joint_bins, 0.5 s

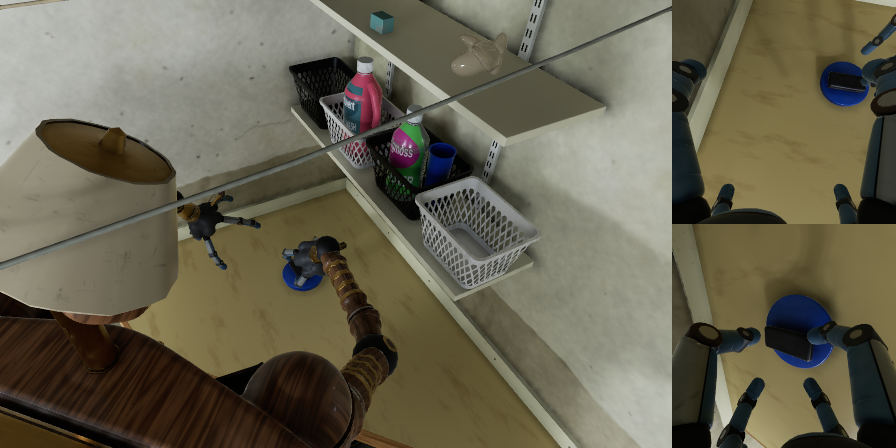R joints 15 49 -65 62 -131 53 33, 880 59 104, 39 42 -82, -91 5 -41, 94, tips 0 -57 179, 57 0 179, 0 57 179, -57 0 179. L joints 57 61 -86 79 -110 54 -60, 868 339 187, 48 -33 -81, 10 -90 43, 195, tips 0 129 166, 129 0 166, 0 -129 166, -129 0 166. Torso joints 524. Camera -179 -361 1395, 69 20 -69, 30 -95 2

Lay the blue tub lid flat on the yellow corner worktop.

110 132 132 97 137 111 117 122 128 128 128 128 128 128 128 128 128 128 128 128 128 128 128 128 128 128 128 255 128 128 128 128 128 128 128 128 128 128 128 128 128
